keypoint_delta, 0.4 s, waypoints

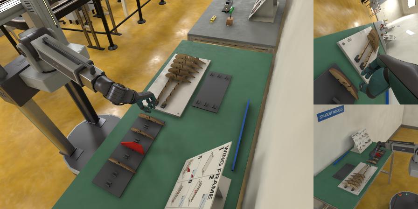R -118 729 639, 37 91 -19, 47 -1 88, 17, tips 15 32 122, 24 64 123, 6 63 123, -9 31 78, -19 32 71. Base. Camera 794, -9 74 67, 99 12 0

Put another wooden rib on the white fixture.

R492506481495502496500502504t500500500i500500500m500500500r500500499l500500501 B500500500
